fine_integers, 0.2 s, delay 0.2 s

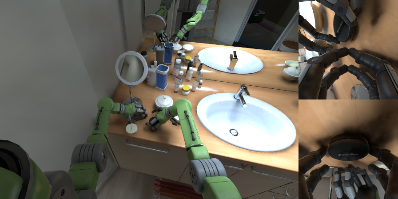R 605 111 898, 12 61 -78, -98 20 0, 74, tips 18 -47 147, 18 43 146, -18 46 147, -18 -46 147. L 626 168 905, 40 -68 -61, -31 53 -79, 0, tips 18 7 146, 18 -7 146, -18 -6 146, -18 7 146. Camera 111 19 1641, 65 15 -74, 22 -97 0
60463,11141,89825,-16242,19888,5678,7405,1835,-4663,14681,1842,4341,14608,-1842,4625,14666,-1842,-4625,14666,62550,16842,90540,-6841,25367,-12436,0,1842,654,14570,1842,-653,14600,-1842,-638,14594,-1842,664,14574

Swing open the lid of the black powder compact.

60098,10758,90050,-16279,19903,5648,8466,1836,-4668,14706,1842,5412,14697,-1842,4689,14673,-1842,-4690,14672,62588,16884,90527,-6847,25365,-12445,0,1842,374,14404,1842,-244,14413,-1842,-301,14415,-1842,301,14418
